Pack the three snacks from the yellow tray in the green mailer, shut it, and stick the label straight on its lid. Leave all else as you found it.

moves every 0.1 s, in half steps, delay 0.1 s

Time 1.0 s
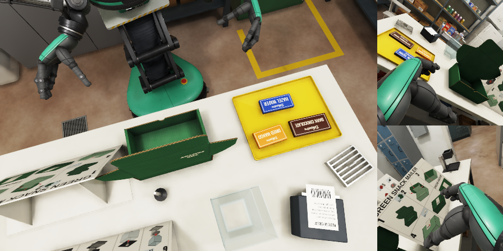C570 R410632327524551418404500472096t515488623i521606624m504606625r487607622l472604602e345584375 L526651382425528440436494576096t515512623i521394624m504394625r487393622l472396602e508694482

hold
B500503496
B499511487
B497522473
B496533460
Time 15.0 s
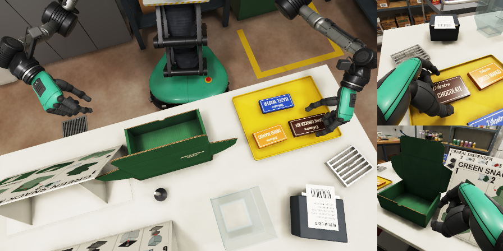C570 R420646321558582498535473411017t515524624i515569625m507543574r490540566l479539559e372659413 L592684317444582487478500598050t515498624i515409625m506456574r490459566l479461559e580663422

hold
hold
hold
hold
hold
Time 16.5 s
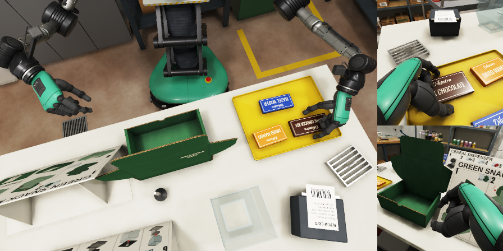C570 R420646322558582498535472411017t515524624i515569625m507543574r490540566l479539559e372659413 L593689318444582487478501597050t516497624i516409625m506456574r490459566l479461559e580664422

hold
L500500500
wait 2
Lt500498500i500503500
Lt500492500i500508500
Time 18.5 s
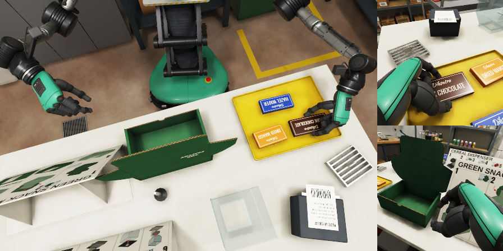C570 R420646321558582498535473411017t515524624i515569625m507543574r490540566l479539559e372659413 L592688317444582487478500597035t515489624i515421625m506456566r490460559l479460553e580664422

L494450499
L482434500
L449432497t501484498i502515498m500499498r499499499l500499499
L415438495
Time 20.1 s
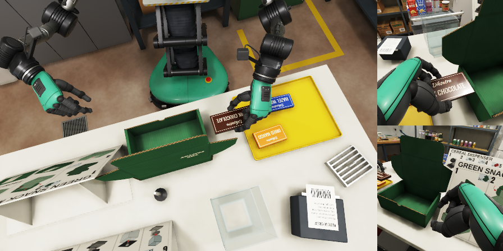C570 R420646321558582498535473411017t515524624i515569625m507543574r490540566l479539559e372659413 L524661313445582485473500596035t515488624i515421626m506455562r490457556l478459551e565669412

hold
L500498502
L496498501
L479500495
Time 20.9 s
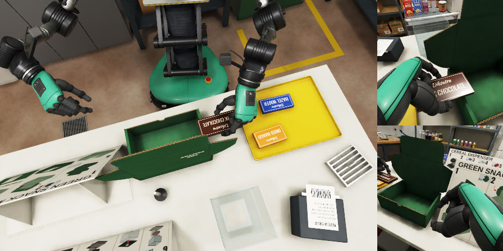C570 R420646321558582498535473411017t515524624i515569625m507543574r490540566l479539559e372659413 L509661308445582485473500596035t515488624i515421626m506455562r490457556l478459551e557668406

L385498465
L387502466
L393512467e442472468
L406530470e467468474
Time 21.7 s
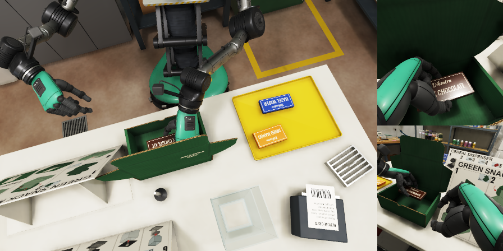C570 R420646321558582498535473411017t515524624i515569625m507543574r490540566l479539559e372659413 L473674296445582485473500596035t515488624i515421626m506455562r490457556l478459551e537660396

L478564491
L489554495
L494542499
L500528500
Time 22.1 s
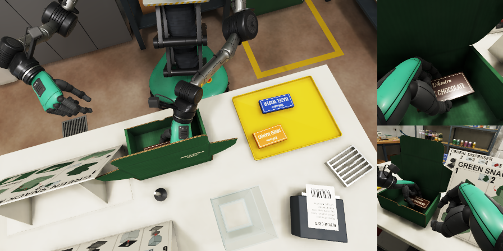C570 R420646321558582498535473411017t515524624i515569625m507543574r490540566l479539559e372659413 L470685294445582485473500596035t515488624i515421626m506455562r490457556l478459551e533663397

L502520500t501488499i500511498
Lt500496500i500504500
L500502500t500501500i500499500
L500498500t500501500i501499500
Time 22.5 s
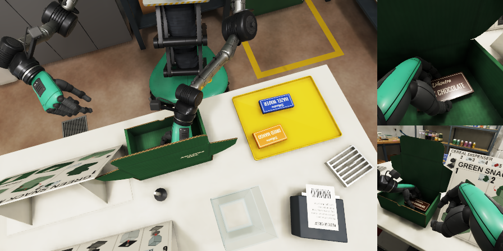C570 R420646321558582498535473411017t515524624i515569625m507543574r490540566l479539559e372659413 L470688294445582484472500596037t515489624i515419626m506455562r490457556l478459551e533664398

Lt500502500i500499500
Lt500502500i500498500
Lt500505500i500494500m500501502r500501502l500501501
Lt500505500i500493500m500501506r500502504l500501503
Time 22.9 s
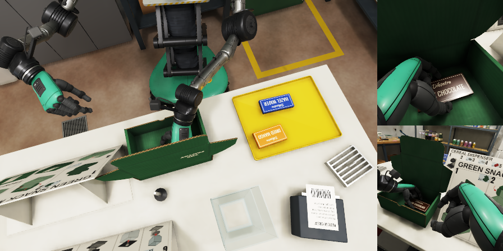C570 R420646321558582498535473411017t515524624i515569625m507543574r490540566l479539559e372659413 L470688294445582484472500596043t515493624i515415626m506456564r490457557l478459552e533664398

Lr500504505
Lm500500506r500502506l501501505
Lm500500506r500500504
Lm500500505r500499503l500500503
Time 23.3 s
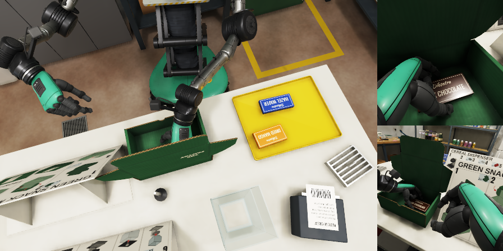C570 R420646321558582498535473411017t515524624i515569625m507543574r490540566l479539559e372659413 L470688294445582484472500596047t515496624i515411626m506457572r490460563l479460557e533664398

Lr500500502l500500502
Lr500500502l500500502
Lm500500501r500500502
hold
L500490502l501501501
L500478502
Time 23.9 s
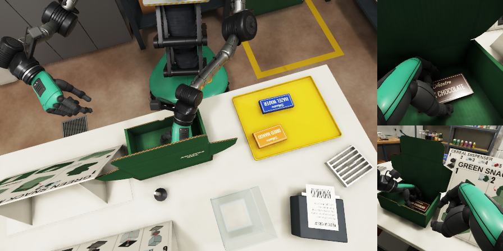C570 R420646321558582498535473411017t515524624i515569625m507543574r490540566l479539559e372659413 L470688294445582484472500596047t515496624i515411626m506456574r490460566l478460559e533664397

L501452504
L507428506
L528410513
L550408522e546482494
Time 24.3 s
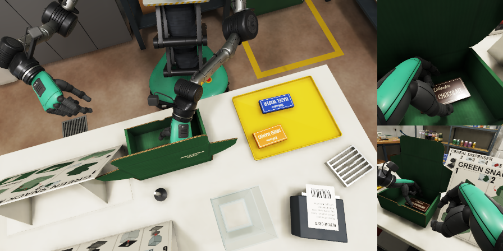C570 R420646321558581498535473411017t515524624i515569625m507543574r490540566l479539559e372659413 L471677295445582484472500596047t515496624i515411626m506456574r490460566l479461560e536661396

L576416528e567488503
L597434533e575496513
L615460535e583508530
L625484537e589514541
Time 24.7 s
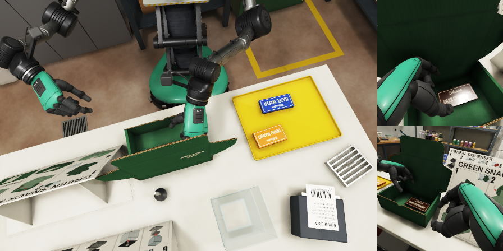C570 R420646321558581498535473411017t515524624i515569625m507543574r490540566l479539559e372659413 L487662301445582483472501596047t515496624i515411626m506456574r490460566l479461560e550660399

L631498536
L634502535
L634504531
L634508525501500502500i500499500
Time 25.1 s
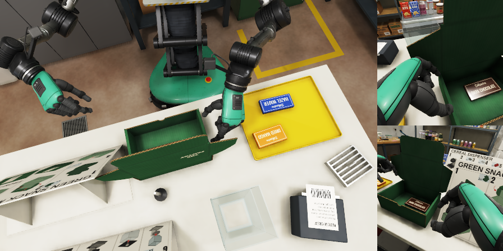C570 R420646321558581498535473411017t515524624i515569625m507543574r490540566l479539559e372659413 L517661309445582484472501596047t515496624i515411626m506456574r490460566l479461560e567663409

L635514513501498502500
L635522500500496500500t500501500i500499500
L632526487500494500500
L625534484500492500500
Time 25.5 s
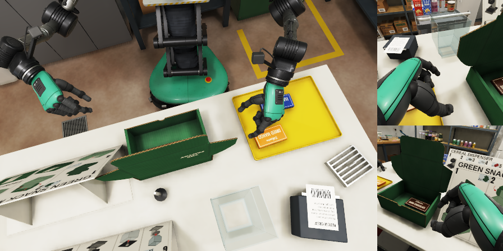C570 R420646322558581498535473411017t515524624i515569625m507543574r490540566l479539559e372659413 L541664311445582483470500595048t515496624i515410626m506456574r490460566l479461560e577662418

L596552485
L562566490500496500500
L530564495e503510515
L508548500
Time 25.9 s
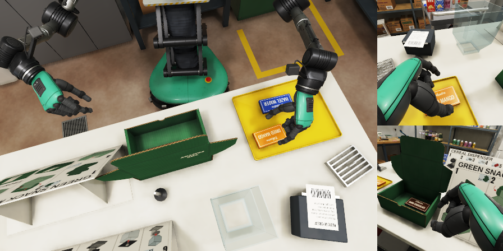C570 R420646321558582498535473411017t515524624i515569625m507543574r490540566l479539559e372659413 L558674308445581481467500594048t515497624i515410626m506456574r490460566l479461560e579664421

L500526502500498498500
hold
L500500500
hold
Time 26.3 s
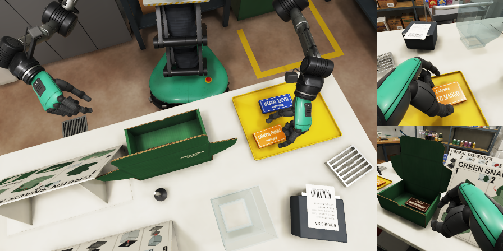C570 R420646321558582498535473411017t515524624i515569625m507543574r490540566l479539559e372659413 L559679308446582481466500594048t515497624i515410626m506456574r490460566l479461560e579664422

L500502500t500501500i500499500
L500508502
L500518502t500502500i500498500
L499528504500502500500
L499536504
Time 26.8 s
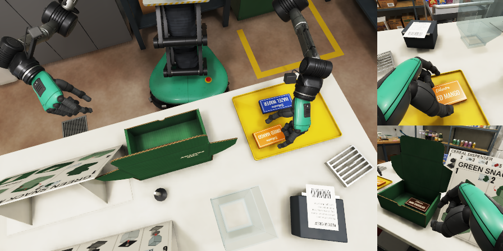C570 R420646321558582498535473411017t515524624i515569625m507543574r490540566l479539559e372659413 L559682308446582481466500594050t515498624i515409626m506456574r490460566l479461560e579665423

L499534504500502500500
L500526502
L500514502
hold
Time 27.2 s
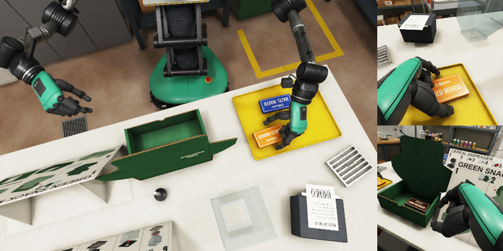C570 R420646321558582498535473411017t515524624i515569625m507543574r490540566l479539559e372659413 L559688308446582481467500595051t515498624i515408626m506456574r490460566l479461560e578667424

hold
Lt500498500i500502500
L500498500t500492500i500507500
Lt500489500i500511500
L500498500t500489500i500511500
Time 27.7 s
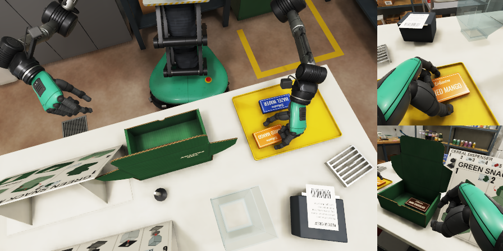C570 R420646321558582498535473411017t515524624i515569625m507543574r490540566l479539559e372659413 L559688308446582481467500595041t515492625i515415626m506456574r490460566l479461560e578667424

Lt501500500i500501500
Lt501496500i501504500m500500499r500500499l500499499
Lt501490499i501510499m500500497r500500497l500500498
Lt501485498i501515498l501500497
Lm500500497r500500497l501500497
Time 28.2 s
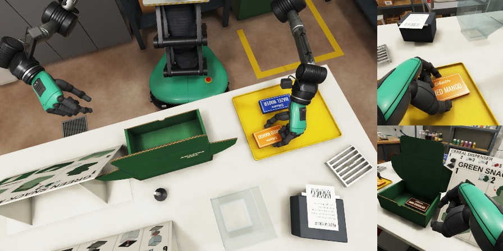C570 R420646321558582498535473411017t515524624i515569625m507543574r490540566l479539559e372659413 L559688308446582481467500595033t515486624i515420625m506456572r490460564l479461557e578667424

Lt501485498i501515498m500500497r500500497
Lm500500497r500500497l500500498
Lm500500497r500500497l500500498
Lm500500497r500500497l500500498
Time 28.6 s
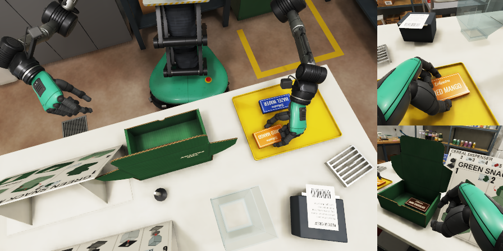C570 R420646321558582498535473411017t515524624i515569625m507543574r490540566l479539559e372659413 L559688308446582481467500595033t515486624i515421625m506456568r490460560l479461555e578667424

L500496500
L500488500m500500497r500499497l500499498
L500474500
L500454502
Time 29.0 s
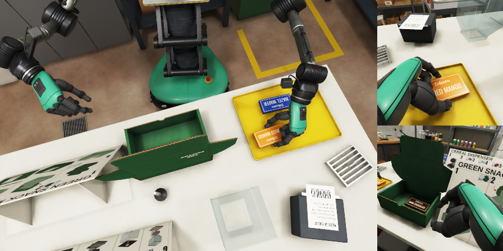C570 R420646321558582498535473411017t515524624i515569625m507543574r490540566l479539559e372659413 L559685308446582481467500595033t515486624i515421625m506456565r490459557l479460552e578666423

L491438502m500499498r499499499l500499499
L468426505
L441422507
L420424510r500498499l500499499
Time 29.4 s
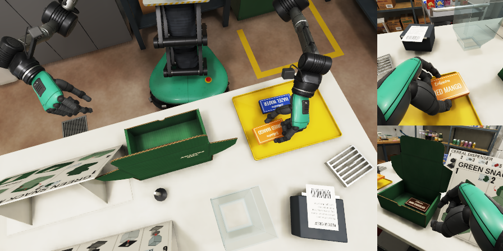C570 R420646321558582498535473411017t515524624i515569625m507543574r490540566l479539559e372659413 L553672309446582481467500594034t515486624i515421625m506455563r490458556l478459551e579663421

L407430511500502500500
L397446511500506500500
L394464513500508500500
L411480510500508500500
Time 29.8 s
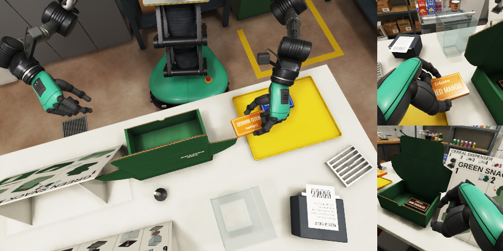C570 R420646321558582498535473411017t515524624i515569625m507543574r490540566l479539559e372659413 L532662312446582483470500595033t515486624i515421625m506455563r490457556l478458551e574663415

L437490508500506502500
L468496505
hold
L502498500500502500500
